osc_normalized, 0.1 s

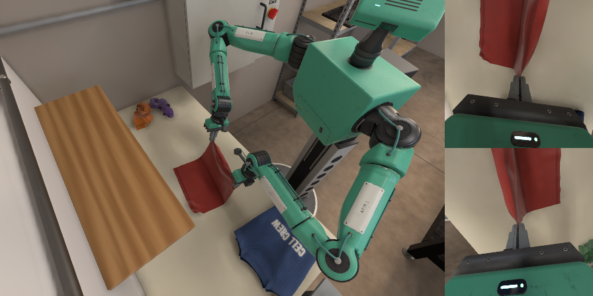R 501 -196 929, 25 10 -96, 96 9 26, 3. L 483 83 930, 27 -10 -96, -96 -8 -26, 3. Base. Camera 726 430 1776, -24 -53 -81, -94 35 5

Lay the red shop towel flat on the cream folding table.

[-0.048, -0.002, -0.047, 0.001, 0.021, 0.002, 0.89, -0.049, -0.005, -0.047, 0.007, 0.025, 0.000, 1.00, 0.000, 0.000, 0.000]
